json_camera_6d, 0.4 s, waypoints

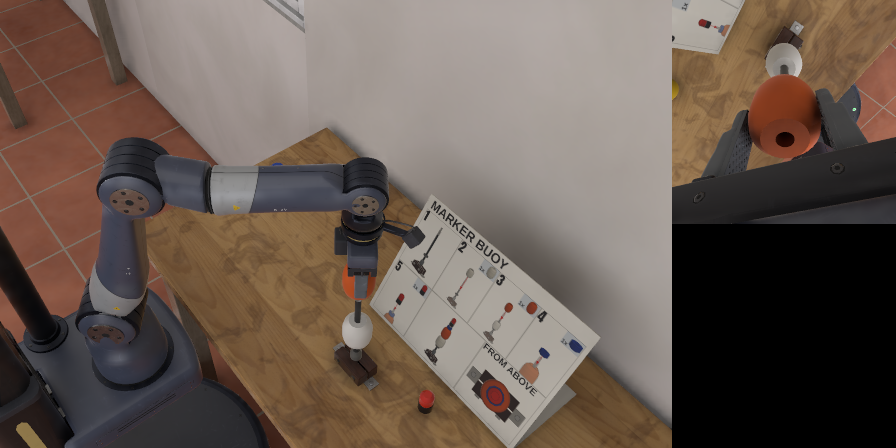R 42 90 1212, 0 65 76, -1 76 -65, 57. Base. Camera 1302, 0 -64 -77
{"arm": {"position": [0.042, 0.090, 1.212], "rotation": [1.000, 0.011, -0.005, -0.011, 0.760, -0.650], "gripper": 0.057}, "base": [0.000, 0.000, 0.000]}

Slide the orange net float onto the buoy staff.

{"arm": {"position": [0.043, 0.111, 1.236], "rotation": [1.000, 0.011, -0.004, -0.011, 0.760, -0.649], "gripper": 0.047}, "base": [0.000, 0.000, 0.000]}
